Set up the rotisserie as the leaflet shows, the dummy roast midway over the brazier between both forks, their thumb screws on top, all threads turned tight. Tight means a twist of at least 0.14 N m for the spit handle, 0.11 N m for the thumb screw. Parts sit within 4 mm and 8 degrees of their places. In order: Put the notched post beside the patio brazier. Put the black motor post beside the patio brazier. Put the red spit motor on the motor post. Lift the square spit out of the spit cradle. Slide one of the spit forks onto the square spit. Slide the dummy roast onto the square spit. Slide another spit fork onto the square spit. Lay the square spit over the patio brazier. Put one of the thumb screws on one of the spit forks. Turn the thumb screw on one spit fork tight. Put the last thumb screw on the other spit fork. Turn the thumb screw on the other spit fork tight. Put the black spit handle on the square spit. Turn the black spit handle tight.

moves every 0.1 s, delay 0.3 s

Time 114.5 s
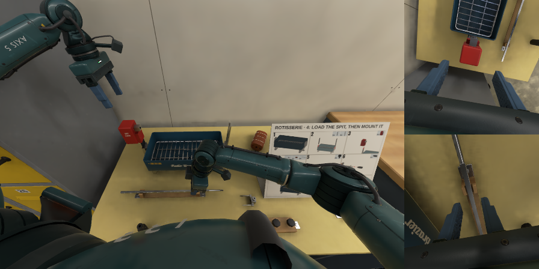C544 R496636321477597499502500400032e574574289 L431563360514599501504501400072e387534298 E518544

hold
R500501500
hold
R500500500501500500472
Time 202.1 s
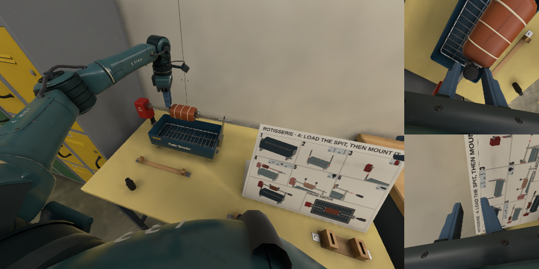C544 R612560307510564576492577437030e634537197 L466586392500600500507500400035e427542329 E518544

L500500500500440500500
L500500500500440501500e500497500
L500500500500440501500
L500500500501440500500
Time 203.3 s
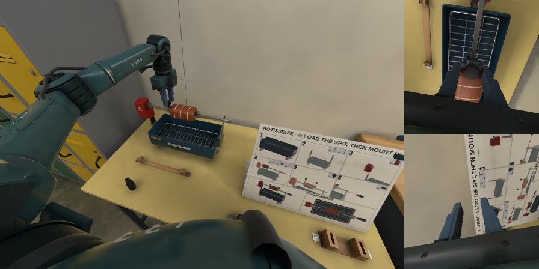C544 R612559307510564576492577437030e634537197 L466586393500600500527500596035e427543329 E518544

L500500500500464500500
hold
L500500500500498500500
L500500500500504500500
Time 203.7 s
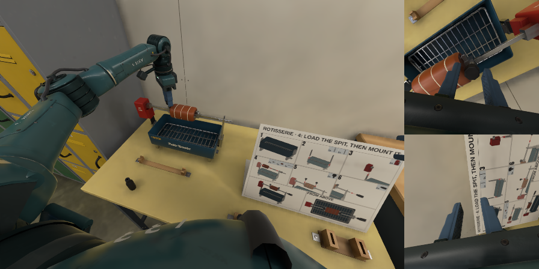C544 R612559307510564576492577437030e634537197 L466586393500600500443500582032e428544329 E518544

L500500500500525500500
L500500500500548500500
L500500500500559500500
L500500500499560500500
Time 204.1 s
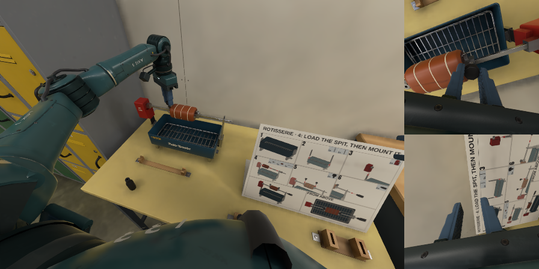C544 R612559307510564576492577437030e634537197 L466586393500600500436500577023e427544329 E518544

L500500500499559500500
L500500500500561499500
L500500500500561499500
L500500500500560500500
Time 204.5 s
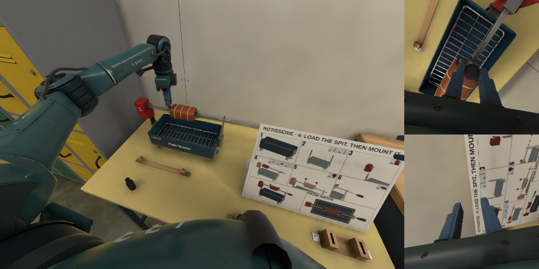C544 R612559307510564576492577437030e634537197 L466586393500600500509500600023e427543329 E518544

L500500500500560500500
L500500500499561500500
L500500500499560500500
L500500499500561499500
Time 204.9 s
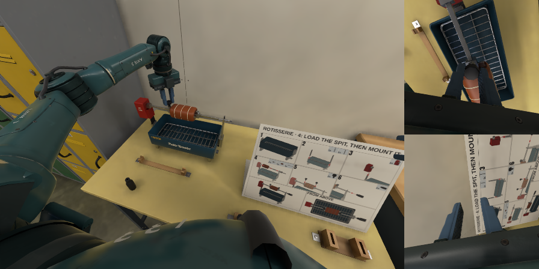C544 R612559307510564576492577437030e634537197 L466586393500600500577500564023e427542329 E518544

L500500499500560499500
L500500500499560500500
L500500500499560500500
L500500500500560500500
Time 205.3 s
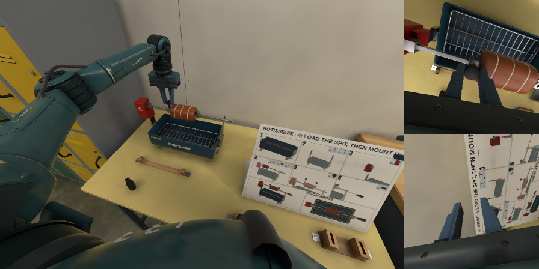C544 R612559307510564576492577437030e634537196 L466586393500600500595500468023e427542329 E518544

L500500500500561500500
L501500500499558500500
L501501500499536500500
L500501500500514500500
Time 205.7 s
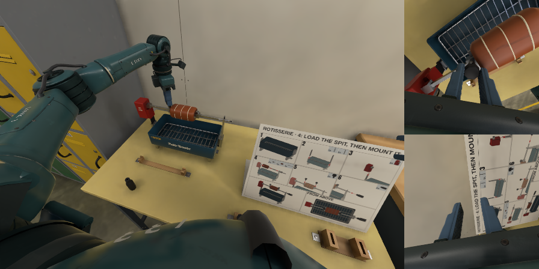C544 R612559307510564576492577437030e634537197 L466586393500600500536500407024e427541329 E518544

hold
hold
L500501499499525500500
L500501499499550499500
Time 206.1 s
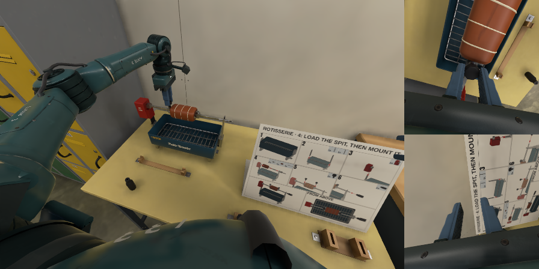C544 R612559307510564576492577437030e634537197 L466586393500600500482500402023e427541329 E518544

L500501500500559499500
L500501500500557500500
L500501500500537500500
hold
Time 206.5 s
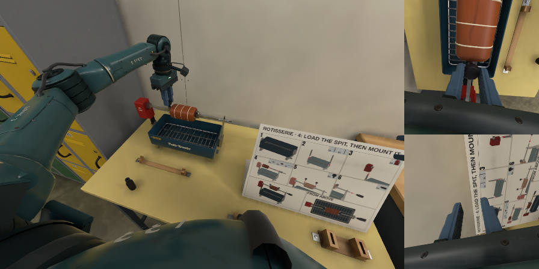C544 R612559307510564576492577437030e634537197 L466586393500600500449500414024e427541329 E518544

L500501500500503500500
hold
hold
L499501500499525500500
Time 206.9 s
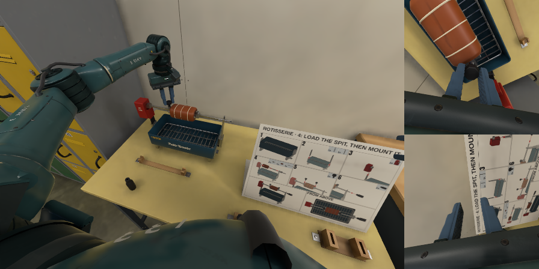C544 R612559307510564576492577437030e634537197 L466586393500600500412501452023e426540329 E518544

L499501500499550500500
L500502500500560500500
L500502500500556500500
L500502500500536500500
